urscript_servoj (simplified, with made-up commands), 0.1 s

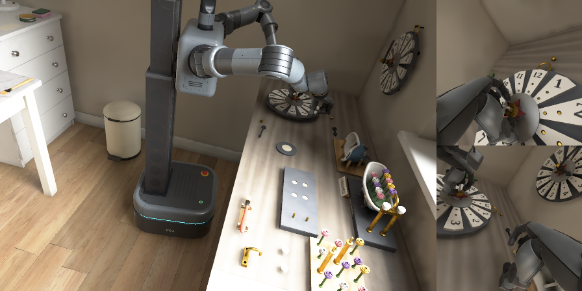R joints 106 67 -113 116 71 -31 50, 595 -83 878, 1 0 -100, 82 57 0, 21, tips 17 20 108, 26 72 109, 6 44 75, -13 40 67. L joints 96 65 -109 124 59 -82 133, 551 184 825, 1 -1 -100, -68 -73 0, 19, tips 17 -22 107, 26 -71 109, 6 -44 75, -13 -40 66. Torso joints 530. Base. Camera 118 -1282 1530, 5 80 -60, 99 5 15
right: servoj([1.8584, 1.1619, -1.9751, 2.0332, 1.2398, -0.5354, 0.8728])
right: rq_move(200)
right: set_thumb([0.017, 0.020, 0.108])
right: set_index([0.026, 0.072, 0.109])
right: set_middle([0.006, 0.044, 0.075])
right: set_ring([-0.013, 0.040, 0.067])
left: servoj([1.6827, 1.1285, -1.9025, 2.1706, 1.0234, -1.4282, 2.3295])
left: rq_move(204)
left: set_thumb([0.017, -0.022, 0.107])
left: set_index([0.026, -0.071, 0.109])
left: set_middle([0.006, -0.044, 0.075])
left: set_ring([-0.013, -0.040, 0.066])
set_torso([0.530])
set_base([0.000, 0.000, 0.0000])

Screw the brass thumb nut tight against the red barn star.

right: servoj([1.8624, 1.1631, -1.9743, 2.0340, 1.2474, -0.5371, 0.8681])
right: rq_move(198)
right: set_index([0.026, 0.071, 0.109])
right: set_ring([-0.013, 0.040, 0.066])
left: servoj([1.6844, 0.9808, -1.8214, 2.0140, 1.3276, -1.6373, 2.6565])
left: set_index([0.026, -0.071, 0.110])
left: set_ring([-0.013, -0.041, 0.066])
set_torso([0.529])
set_base([0.000, 0.000, -0.0001])
